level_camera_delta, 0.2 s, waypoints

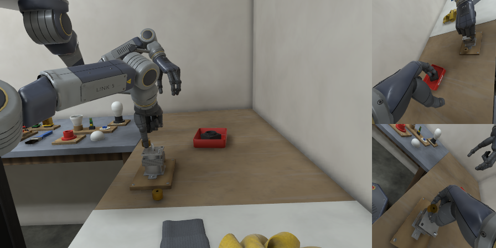R -133 228 673, 0 100 -1, -10 1 100, 8, tips 14 30 124, 17 63 126, 7 43 70, -10 40 62, -21 40 57. L -81 120 961, 0 100 0, -69 0 73, 74, tips 15 -2 124, 24 -92 126, 6 -91 126, -10 -40 66, -21 -39 59. Base. Camera 326, -2 26 97, 100 6 0

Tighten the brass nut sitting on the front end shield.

R500500500500549500492t504520493i502479493m500500497r500500497l500500499 L500499499500500500499t500500500i500500500m500499500r500500500l500500500 B500500500
